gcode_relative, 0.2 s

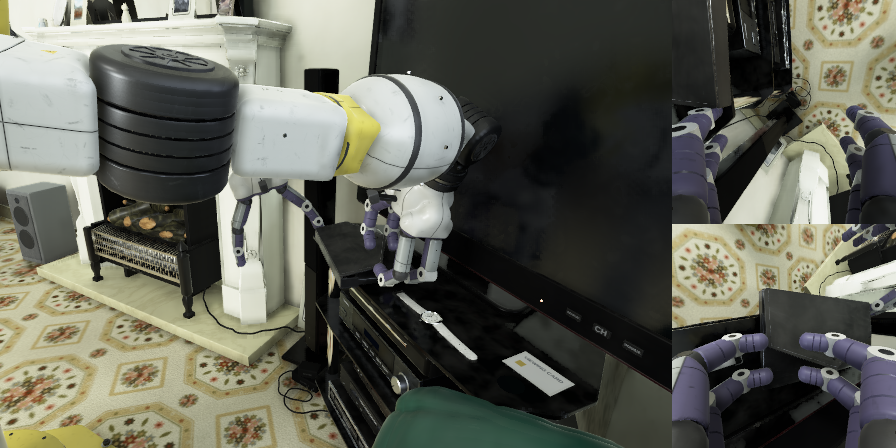R 859 96 41, -23 42 -88, -9 89 45, 44, tips 29 -35 210, 29 35 210, -29 35 210, -29 -30 207. L 641 371 -12, 30 -3 -95, -95 -14 -29, 202, tips 29 117 235, 29 -116 235, -29 -117 235, -29 117 235. Camera 617 -678 413, 16 93 -34, 99 -16 3

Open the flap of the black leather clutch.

T1 G91 G1 X-1.4 Y-0.2 Z0.6 A-0.3 B1.8 C0.2 S28.7
T1 M100 (thumb) 0.0 0.9 -1.1
T1 M100 (ring) 0.0 -2.2 0.7
T2 G91 G1 X0.0 Y-0.1 Z0.0
